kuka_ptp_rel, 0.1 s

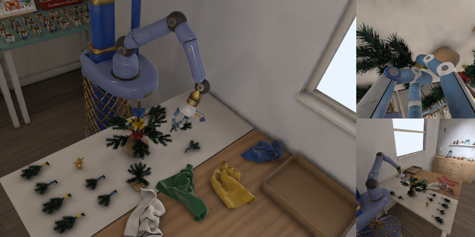R joints -31 45 -25 99 -11 50 119, 515 -9 106, -7 -46 -89, -16 -87 46, 11, tips 0 19 122, 10 4 149, -9 3 149. Torso joints 521. Base. Camera 1249 -849 1211, -48 55 -68, 67 74 13

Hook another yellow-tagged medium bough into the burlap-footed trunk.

PTP_REL {A1 1.49, A2 -2.25, A3 -0.76, A4 -1.35, A5 0.75, A6 3.08, A7 -1.21}
GRIP(7.6)
